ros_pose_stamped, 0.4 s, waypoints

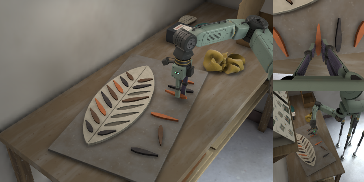R 608 97 54, 0 0 -100, 20 -98 0, 18. Base. Camera -6 1050 917, 53 -59 -61, -74 -67 1
pose: {position: {x: 0.6079, y: 0.0971, z: 0.0535}, orientation: {x: 0.995, y: 0.098, z: 0.002, w: 0.000}}
gripper: {position: 0.0184}
base: {forward: 0.0000, left: 0.0000, turn_left: 0.000}

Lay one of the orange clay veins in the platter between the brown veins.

pose: {position: {x: 0.6396, y: 0.1178, z: 0.0681}, orientation: {x: 0.990, y: -0.142, z: 0.000, w: 0.000}}
gripper: {position: 0.0135}
base: {forward: -0.0001, left: -0.0001, turn_left: 0.000}
